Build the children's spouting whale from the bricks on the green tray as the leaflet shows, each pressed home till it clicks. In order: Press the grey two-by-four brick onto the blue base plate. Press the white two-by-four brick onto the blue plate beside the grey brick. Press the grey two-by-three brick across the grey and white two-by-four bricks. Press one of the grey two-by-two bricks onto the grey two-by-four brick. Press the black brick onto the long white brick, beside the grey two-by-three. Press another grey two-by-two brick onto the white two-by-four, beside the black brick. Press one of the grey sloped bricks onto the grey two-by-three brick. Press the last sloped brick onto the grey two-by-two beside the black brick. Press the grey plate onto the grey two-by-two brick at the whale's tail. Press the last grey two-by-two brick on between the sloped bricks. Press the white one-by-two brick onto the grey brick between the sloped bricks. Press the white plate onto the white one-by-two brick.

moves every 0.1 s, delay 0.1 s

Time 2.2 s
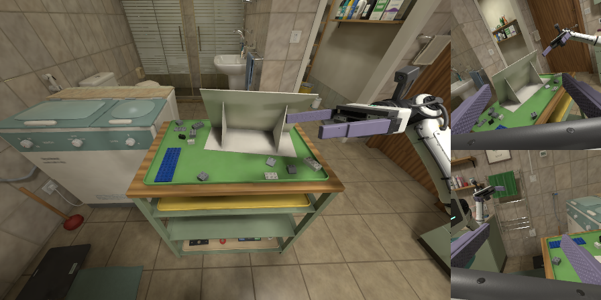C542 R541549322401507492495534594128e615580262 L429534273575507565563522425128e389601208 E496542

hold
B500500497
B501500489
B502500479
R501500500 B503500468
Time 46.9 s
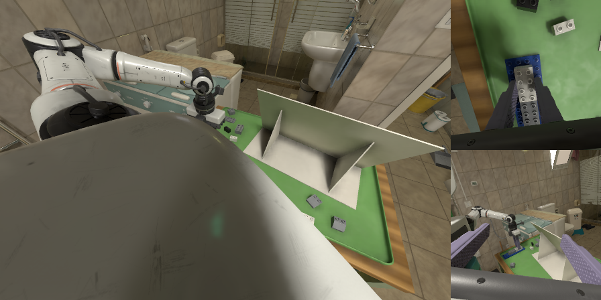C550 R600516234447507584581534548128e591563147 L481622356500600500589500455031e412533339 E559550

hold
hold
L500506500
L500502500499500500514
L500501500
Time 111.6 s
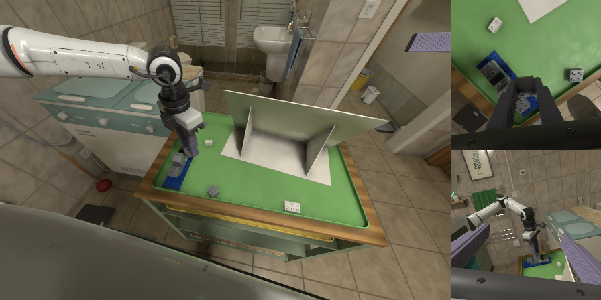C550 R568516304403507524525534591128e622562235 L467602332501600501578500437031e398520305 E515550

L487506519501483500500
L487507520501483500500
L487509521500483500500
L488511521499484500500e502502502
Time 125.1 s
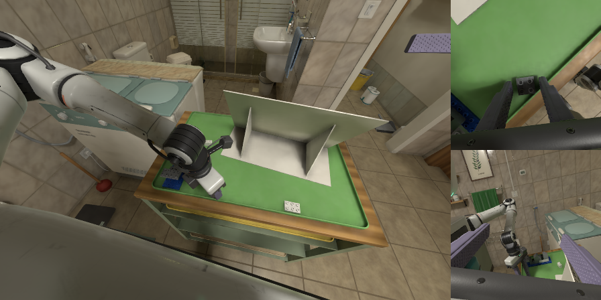C550 R568516304403507524525534591128e622563234 L488622304513599511566500425048e411528313 E515550

hold
L500500500500501500460
L500500500500501500460
L500500500500500500460
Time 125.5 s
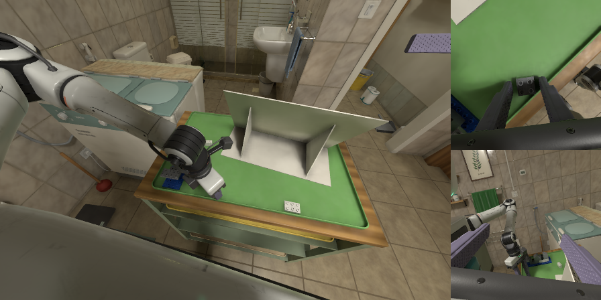C550 R568516304403507524525534591128e622563234 L488623304513599511565500424048e411528313 E515550

hold
hold
L500500500500500500468
L500498500
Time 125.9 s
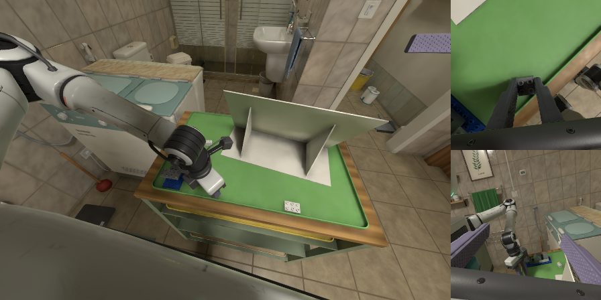C550 R568516304403507524525534591128e622563234 L488623304513598511565500424031e411528313 E515550

L500490500
L498481502500498500500
L489474512500492500500e483484490
L479470523500486500500e473483484
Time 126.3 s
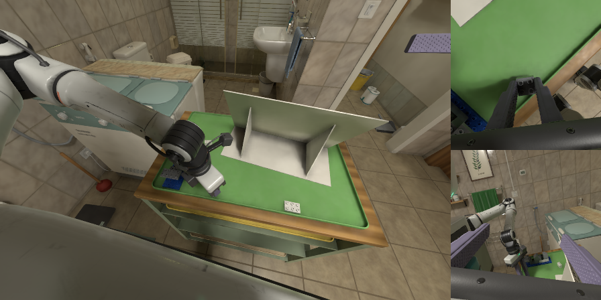C550 R568516304403507524525534591128e622563234 L487618304513598512566500425030e410526313 E515550

L473473530500484500500e468488481
L471478533500483500500
L471483534500482501500
L470486534500482501500
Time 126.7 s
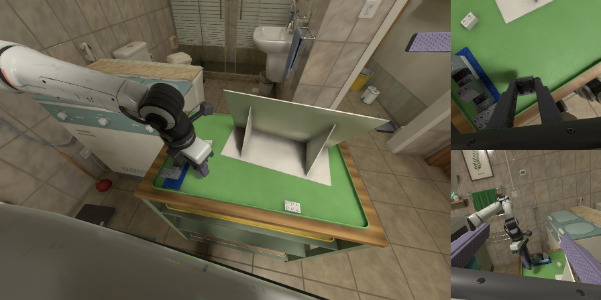C550 R568516304403507524525534591128e622562235 L477606316511598514582499442030e397521305 E515550

L469488535500483501500
L469491535501483500500
L472496531501485500500
L477501525500489501500e494501495
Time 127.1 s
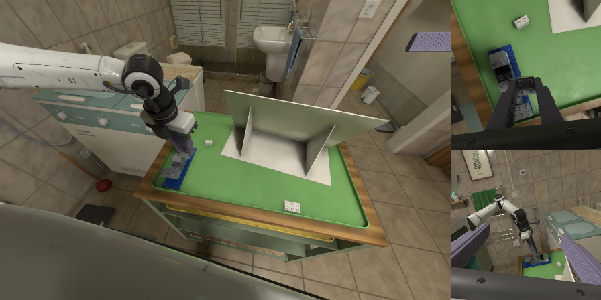C550 R568516304403507524525534591128e622562235 L464601332507598516594499466030e389522299 E515550

L485506517500492501500e497500498
L492509509501495500500
L497507504
L499503501
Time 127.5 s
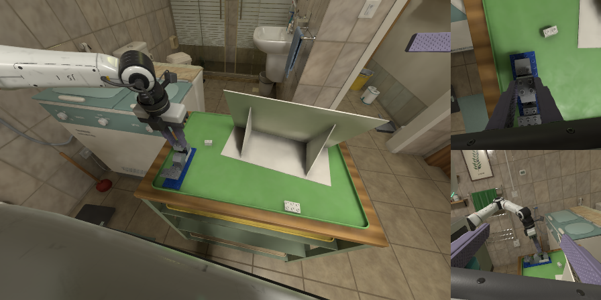C550 R568516304403507524525534591128e622562234 L456603340504598517598500478030e386523298 E515550

hold
L501500499500499500500
hold
L500500500
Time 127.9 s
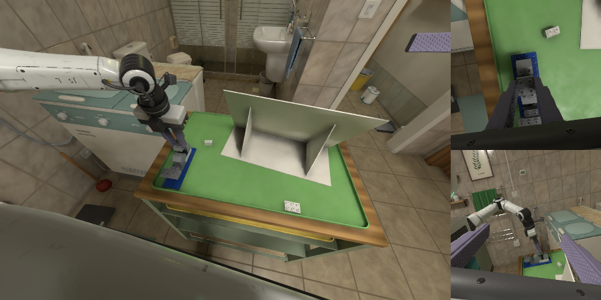C550 R568516304403507524525534591128e622562234 L456604340504598517598500479030e386523298 E515550

hold
L500503501
L500506501
L500507500
L500506500
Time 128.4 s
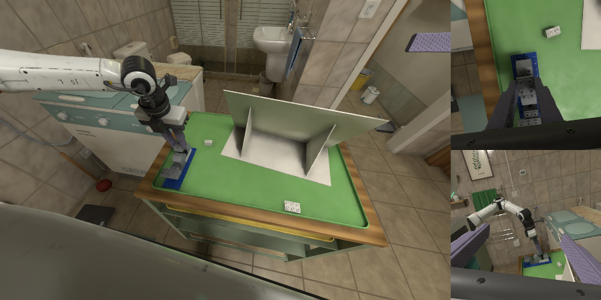C550 R568516304403507524525534591128e622562234 L456605340504598517598500479030e387524298 E515550

hold
hold
hold
L500503500
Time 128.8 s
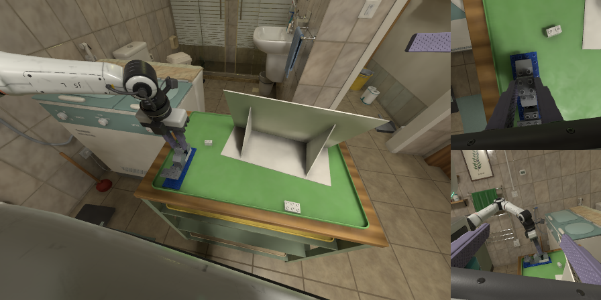C550 R568516304403507524525534591128e622562234 L456607340504598517598500479030e387524298 E515550

L500507500
L500509500
L500508500
L500505500
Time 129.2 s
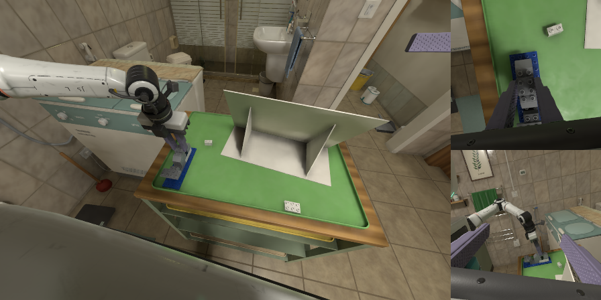C550 R568516304403507524525534591128e622562234 L456610340504598517598500479030e387525299 E515550

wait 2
L500502500
L500504500
L500506500
L500507500
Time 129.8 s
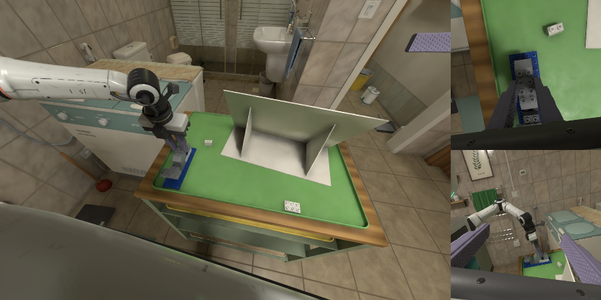C550 R568516304403507524525534591128e622563235 L456611340504598518598500479030e387526299 E515550

L500509500499500500500
L500508500
L500508500
hold
hold
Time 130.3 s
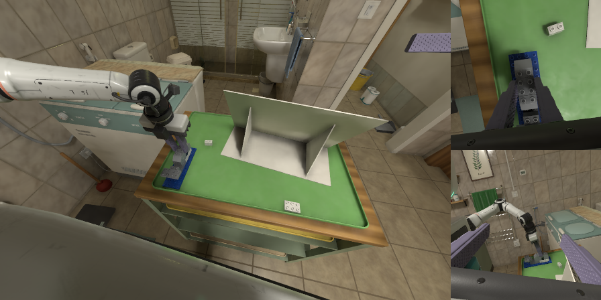C550 R568516304403507524525534591128e622563235 L456611340504598517598500479031e387526300 E515550

L500505500
L500501500500500500514
hold
hold
L500500500
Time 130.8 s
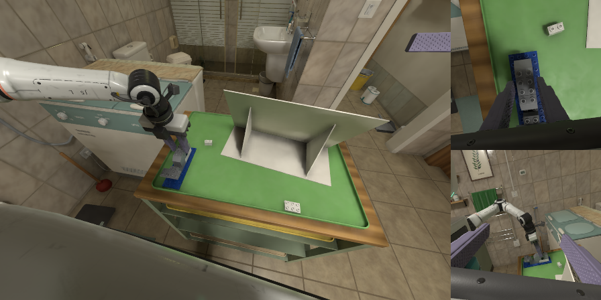C550 R568516304403507524525534591128e622562234 L456611340504598517598500479045e387526299 E515550

L500498500500500500503
L501491501
L505484502501501500500
L518481509504502499500e510489506
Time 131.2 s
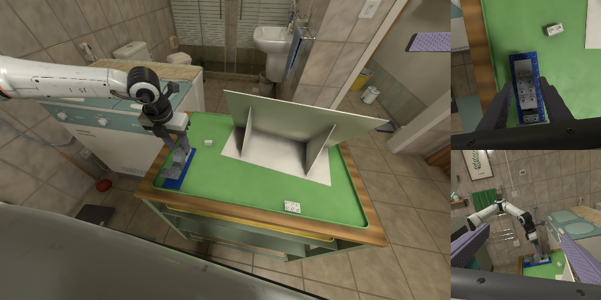C550 R568516304403507524525534591128e622562234 L457609340504598517598500479048e387526299 E515550

L531483517507502499500e521487514
L537490524509500498500e530490519
L537499528509497498500
L532511530509494498500
